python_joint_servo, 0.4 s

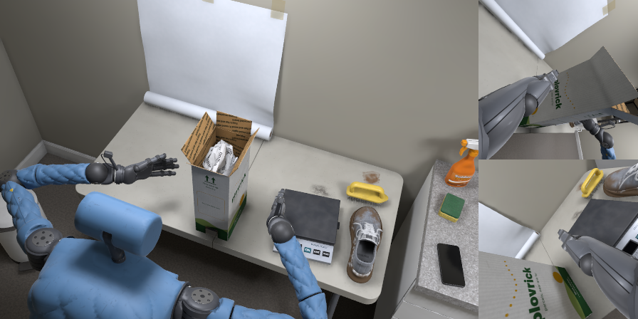R joints 79 83 -49 127 -101 45 -54, 584 -266 208, 38 89 -26, 72 -47 -51, 27, tips 58 103 74, 33 140 100, 6 153 102, -22 144 97. L joints 98 62 -71 136 65 -24 137, 496 46 272, -12 -99 4, -93 13 34, 28, tips 58 -103 74, 33 -143 97, 6 -153 101, -22 -144 97. Torso joints 147. Camera -334 -511 1478, 62 22 -75, 37 -93 3
right.servo_j([1.376, 1.449, -0.856, 2.224, -1.769, 0.794, -0.941])
right.gripper.move(0.027)
right.move_thumb(0.058, 0.103, 0.074)
right.move_index(0.033, 0.140, 0.100)
right.move_middle(0.006, 0.153, 0.102)
right.move_ring(-0.022, 0.144, 0.097)
left.servo_j([1.710, 1.087, -1.238, 2.377, 1.143, -0.413, 2.393])
left.gripper.move(0.028)
left.move_thumb(0.058, -0.103, 0.074)
left.move_index(0.033, -0.143, 0.097)
left.move_middle(0.006, -0.153, 0.101)
left.move_ring(-0.022, -0.144, 0.097)
torso.move(0.147)

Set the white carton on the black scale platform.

right.servo_j([1.403, 1.261, -0.857, 2.298, -1.996, 0.944, -0.714])
right.move_index(0.034, 0.142, 0.097)
right.move_ring(-0.022, 0.145, 0.097)
left.servo_j([1.652, 0.918, -1.173, 2.365, 0.938, -0.547, 2.565])
